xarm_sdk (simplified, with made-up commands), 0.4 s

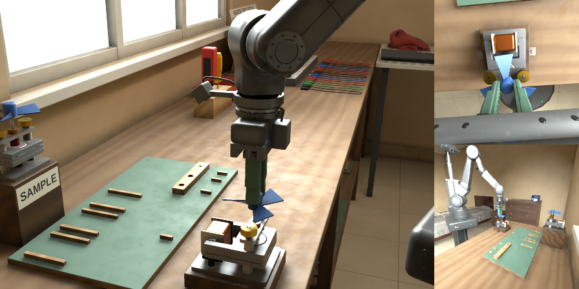R 350 284 154, -1 0 -100, 36 -93 -1, 20. Base. Camera -18 809 466, 61 -72 -35, -76 -65 0
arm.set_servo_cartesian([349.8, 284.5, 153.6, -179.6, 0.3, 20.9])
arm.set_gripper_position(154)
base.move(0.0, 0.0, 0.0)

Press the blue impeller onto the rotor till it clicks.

arm.set_servo_cartesian([349.3, 284.8, 152.1, -179.7, 0.3, 20.9])
arm.set_gripper_position(270)
base.move(0.1, 0.2, 0.0)
